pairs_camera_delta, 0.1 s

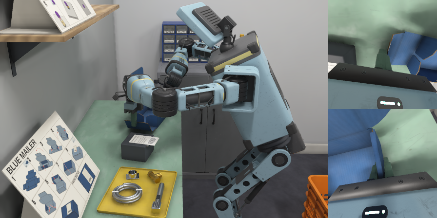R -41 -5 1974, -47 75 48, 31 -37 88, 11. L -143 70 1655, 0 93 37, 32 -35 88, 0. Base. Camera 751, 0 -93 -37

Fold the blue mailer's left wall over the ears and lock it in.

R: position x=-3 y=+8 z=+6 rotation rx=+0.8 ry=-0.1 rz=+1.0 grip=-1 | L: position x=+8 y=-40 z=+15 rotation rx=+0.0 ry=+0.1 rz=-0.1 | base forward=+0 left=+0 turn_left=+0.0
